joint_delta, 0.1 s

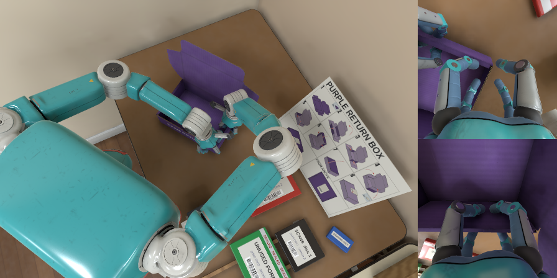R joints 95 36 -115 82 -73 51 -80, 503 -160 41, 0 1 -100, 73 -68 0, 13, tips 0 -15 118, 15 0 119, 0 12 118, -11 0 117. L joints 81 2 -77 79 -110 74 -19, 380 -145 81, 9 -21 -97, -37 -91 16, 44, tips 0 29 123, 28 0 121, 0 -28 124, -28 0 123. Torso joints 412. Base. Camera 122 -297 1018, 28 18 -94, 53 -85 -1

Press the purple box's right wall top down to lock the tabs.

R499500501499502500498487t500511493i479500487m500483488r516500489 L491491492480506497487499t500500500i501500503m500500500r499500501 B500500500
